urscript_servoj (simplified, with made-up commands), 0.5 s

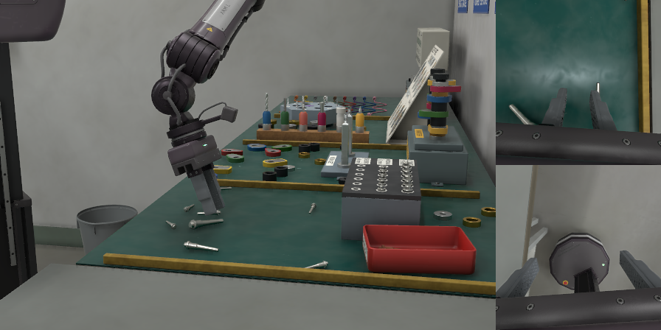R joints -8 1 -3 112 3 -104 24, 404 -215 1004, 0 0 -100, -41 -91 0, 110. L joints 56 68 -96 118 -53 -48 -12, 377 301 977, 31 19 -93, 63 -78 4, 30. Torso joints 945. Base. Camera 1348 -226 1311, -83 51 -23, 53 85 -1
right: servoj([-0.1420, 0.0191, -0.0442, 1.9572, 0.0485, -1.8152, 0.4265])
right: rq_move(0)
left: servoj([0.9737, 1.1870, -1.6695, 2.0574, -0.9220, -0.8439, -0.2157])
left: rq_move(185)
set_torso([0.945])
set_base([0.000, 0.000, 0.0000])

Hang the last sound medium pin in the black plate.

right: servoj([-0.1441, 0.0193, -0.0452, 1.9597, 0.0487, -1.8154, 0.4274])
left: servoj([0.9589, 0.9754, -1.5920, 1.8902, -1.1354, -0.6090, -0.0337])
set_base([0.000, 0.000, -0.0004])
